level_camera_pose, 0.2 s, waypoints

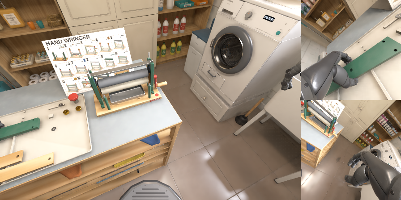R 405 273 257, 0 100 0, -35 0 94, 33, tips 15 23 125, 24 70 126, 6 71 126, -10 40 66, -21 39 60. L -689 574 270, 0 100 -1, 39 -1 -92, 50, tips 15 -14 125, 24 -79 125, 6 -79 125, -10 -41 58, -21 -40 53. Base. Head 0 50. Camera 1438, 0 77 64, 100 0 0
R601568314500600500465500594033t500500500i500500500m500500500r500500500l500500500 L328643317500600499539499408050t500500500i500500500m500500500r500500500l500500500 B500500500 E500500

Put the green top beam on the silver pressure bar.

L329633319499600500539500408035t502469493i499516497m499516496r500499498
